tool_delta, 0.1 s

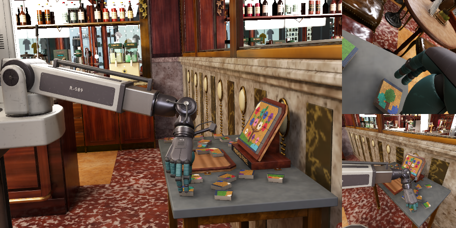R 28 378 1026, 0 100 1, -25 1 -97, 59, tips 15 11 122, 24 85 123, 6 84 123, -8 31 79, -18 32 71. Base. Camera 410, -1 16 99, 100 4 0

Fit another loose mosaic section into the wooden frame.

R501501512500500500494t500500500i500495500m500495500r500500500l500500501 B500500500
